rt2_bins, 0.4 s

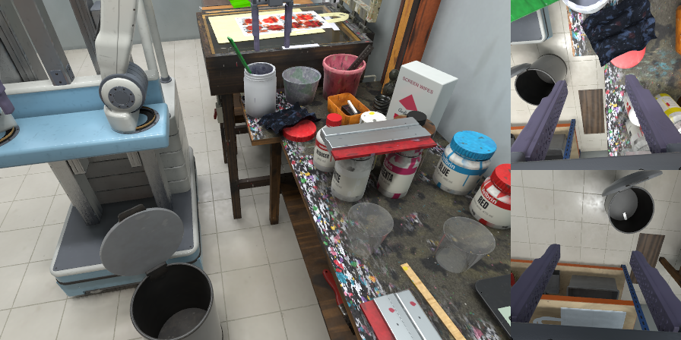R 545 10 1008, 0 0 -100, 0 100 0, 80. L 288 569 970, 0 1 -100, -3 100 1, 66. Camera 1087 389 1285, -73 12 -67, 18 98 -2

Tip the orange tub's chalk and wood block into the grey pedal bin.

0 128 128 128 128 128 128 0 126 152 112 144 115 179 93
